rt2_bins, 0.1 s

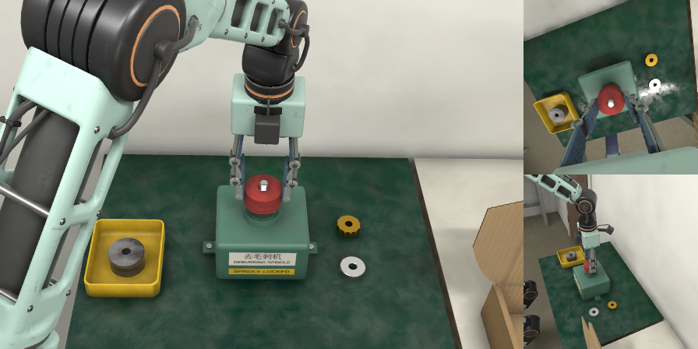R 500 -219 147, 1 0 -100, 5 -100 0, 54. Camera -219 -247 879, 71 3 -70, 8 -100 4

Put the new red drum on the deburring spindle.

0 128 128 126 128 128 128 178
